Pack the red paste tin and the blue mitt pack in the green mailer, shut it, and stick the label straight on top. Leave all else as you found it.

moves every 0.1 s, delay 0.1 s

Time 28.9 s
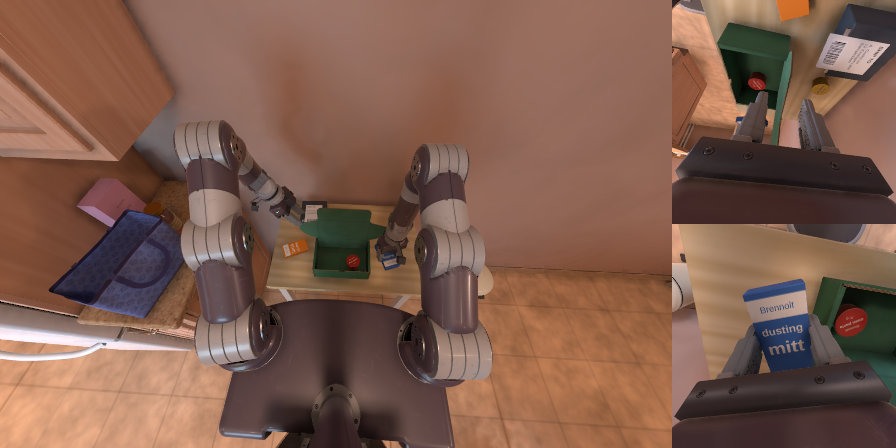C558 R540702339500600495403499477057e538576327 L464673363547588497506500600040e441564326

R441497501501511499500
R440498504501511500500
R440500506501510500500
R441501507502510501500
R447501508503509501500
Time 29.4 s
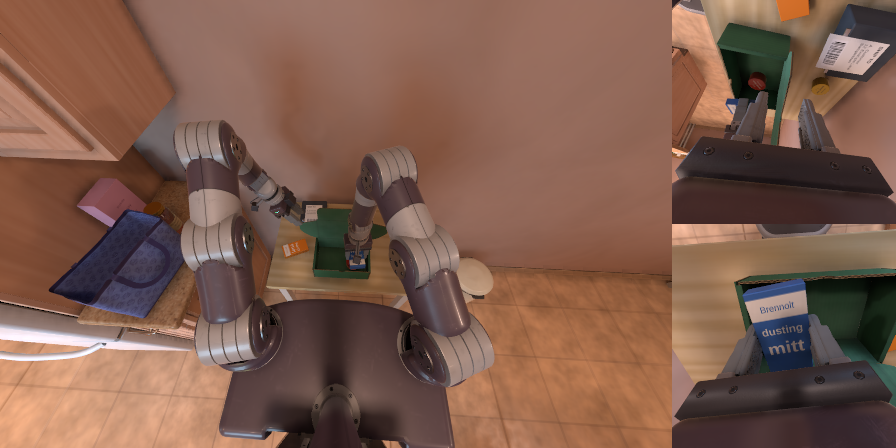C558 R512701340502600496400501495057e519577323 L464673363547588497506500600040e441564326

R456500508503508501500
R469500507502506501500
R480500505
R491499502
R498499499500501501500
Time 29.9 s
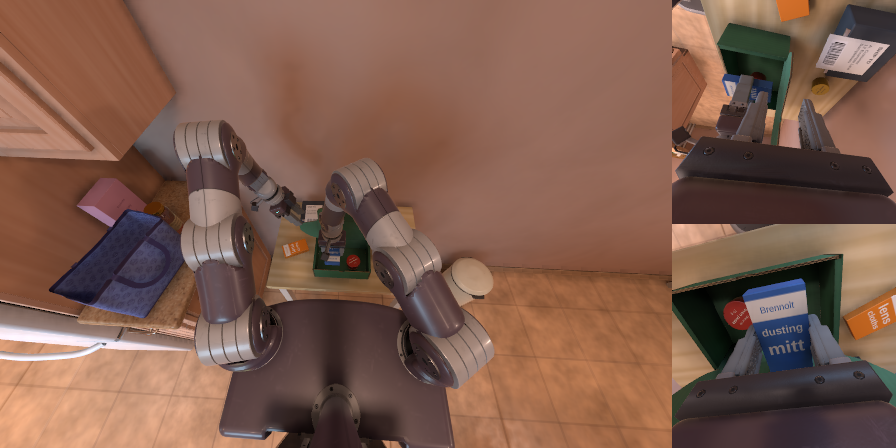C558 R492702344501600500400501507057e506581319 L464673363547588497506500600040e442564326

R500499499
hold
R501500499
R501505500
R501512502
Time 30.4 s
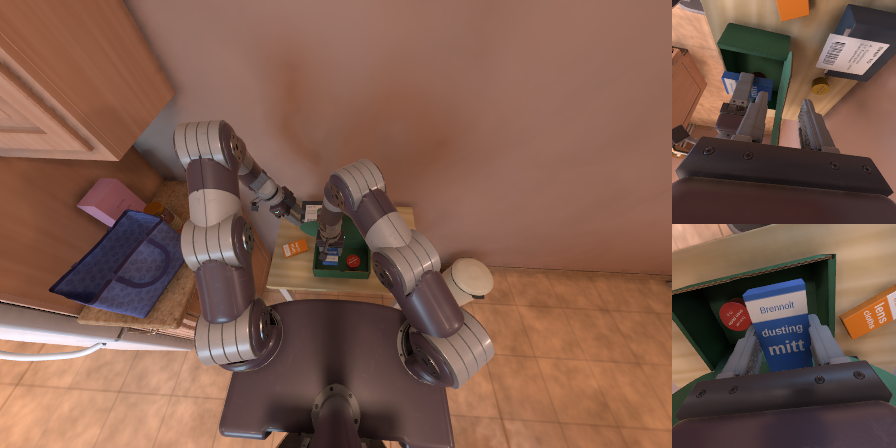C558 R491702344500600500400500508057e506581319 L464673363547588497506500600040e442564326

R501524503
R501535504501499500500
R501539503
R501537501
R501529499
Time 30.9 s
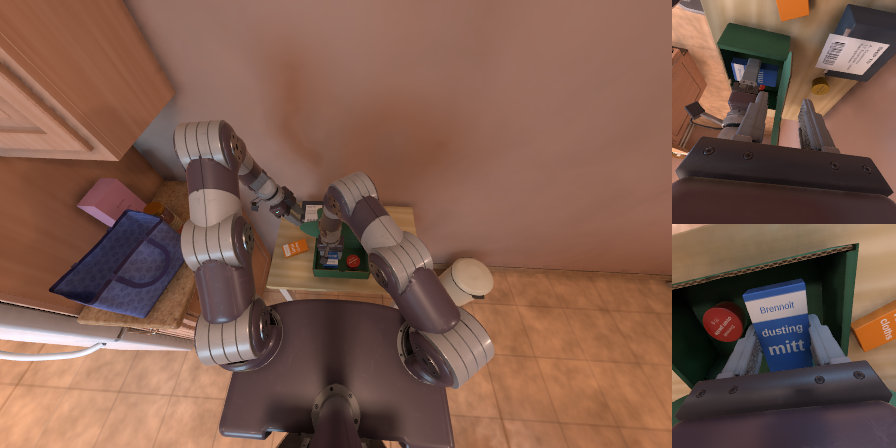C558 R491718346501600500400501507057e505597323 L464673363547588497506500600040e442564326

R501520499
R501513499
R501510499500500501516
R501505499
R501501499500500500500
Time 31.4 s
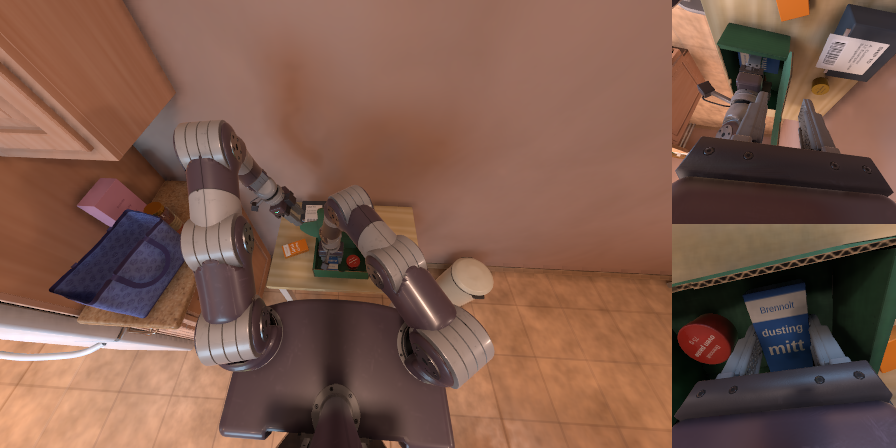C558 R491727346500600500400500507059e505604324 L464673363547588497506500600040e442564326

hold
R500498499
R500492499
R501484499
R501470499
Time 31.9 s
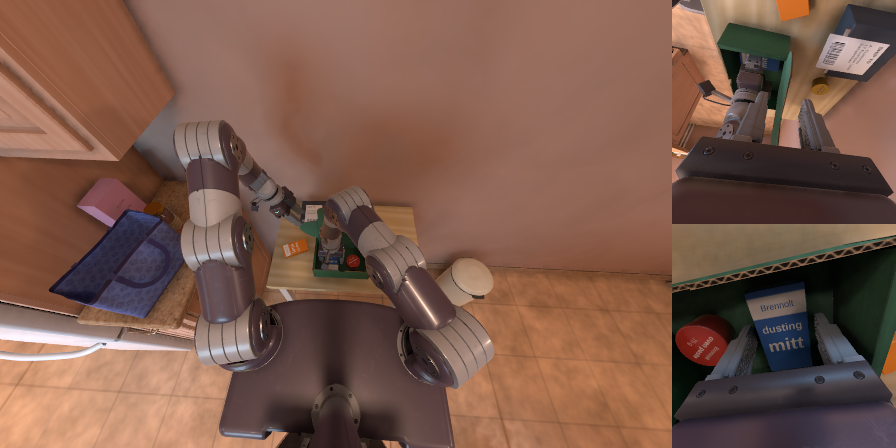C558 R491726346500600500400500507073e505604323 L464673363547588497506500600040e442564326

R502458499
R507451498503496501500
R515451497506491502500
R529455497511484504500
R542459496515477505497
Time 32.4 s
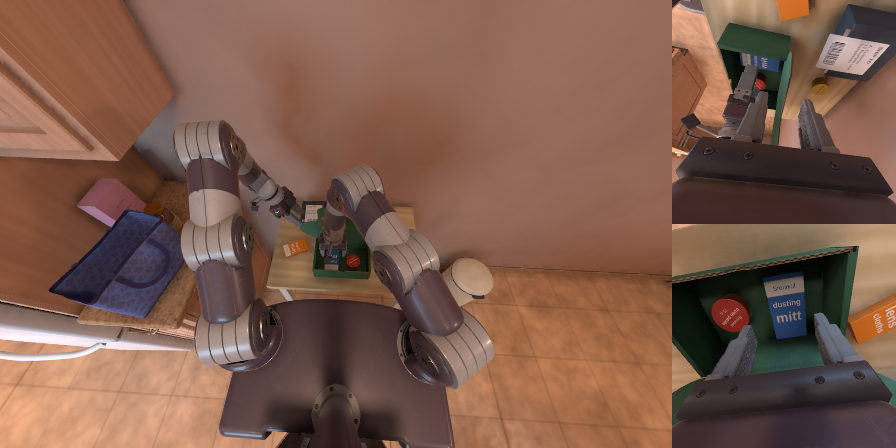C558 R495703345497600507400497498073e511578320 L464673363547588497506500600040e442564326

R548460495515474505500
R550460496513474503497
R551461498512475502497
R550462500512474501497
R546467506512471501497
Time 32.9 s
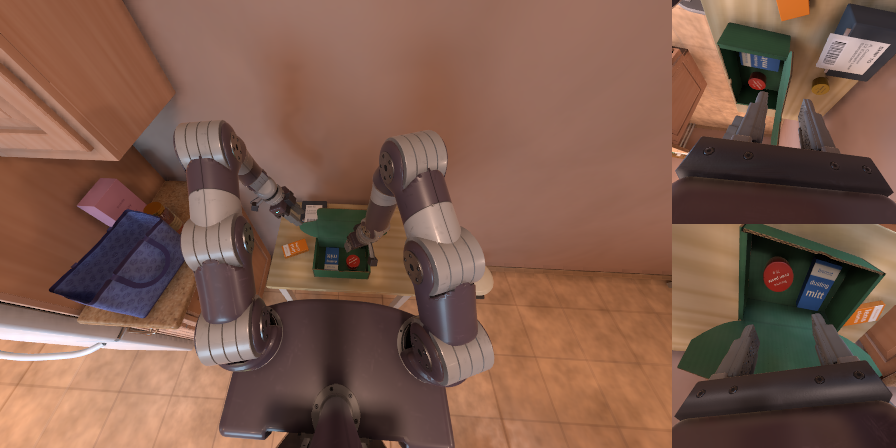C558 R520683344482595527411497454066e536558315 L464673363547588497506500600040e441564327

R541473513512469502497
R532481519511468503497
R525488523508468503497
R519494522504467503497
R516496518501467502497
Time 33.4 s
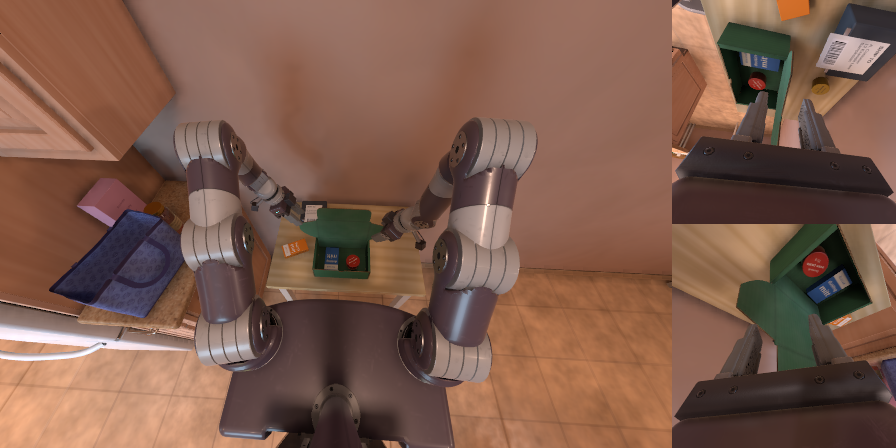C558 R536672352464589529445505417060e554555313 L464673363547588497506500600040e441564327

R514498512498471501497
R512499508496476500497
R509499504496483500497
R506499502497489500497
R502500500499495500497
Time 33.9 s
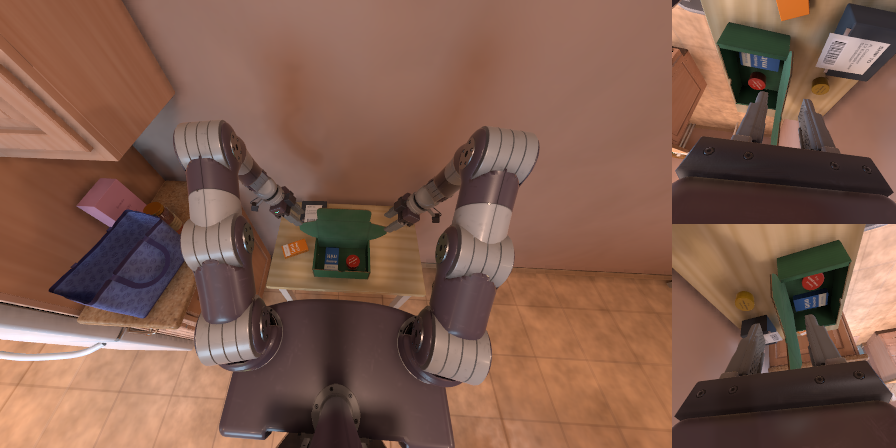C558 R544671359453588505491500400051e562563318 L464673363547588497506500600040e441564326

R500500499500499500497
R499499498500500500497
R500499498500500500497
R500499499500500500497
R500499501500500500497 L500499501 B499500500
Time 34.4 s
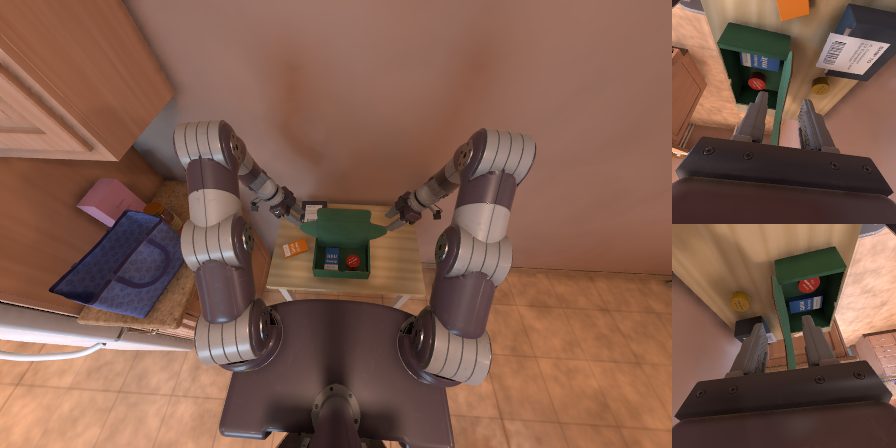C558 R544672359453588503493500400043e562564319 L464673363547588497506500600040e441564326

R500499503501500500497 L500499503 B497500500
R500499505 L501499504 B494501500
R501499506 L501499506 B492501500
R501499508 L501499508 B490501500
R501499510 L501499510 B488500499
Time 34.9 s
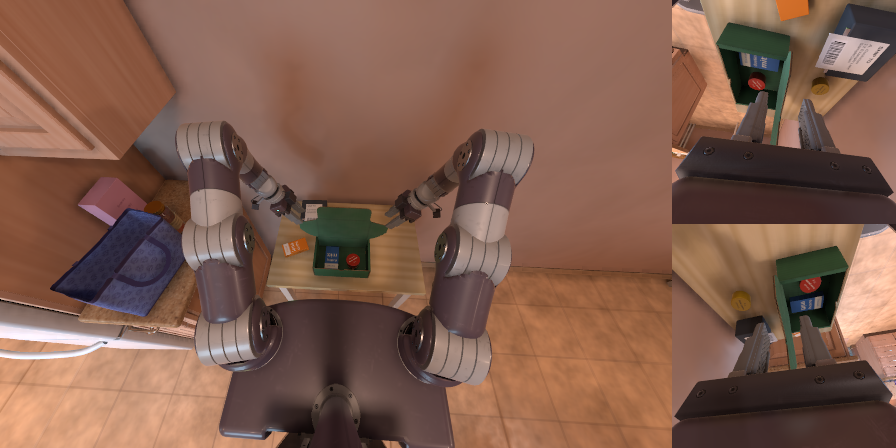C558 R544672362453588503493500400040e562565319 L464673366547588497506500600040e441566327

R501499512 L502499512 B487501499
R502499513 L502499513 B486501499
R502499515 L502499514 B484501500
R501499515 L501499515 B483501500
R501499515 L501498514 B484501500
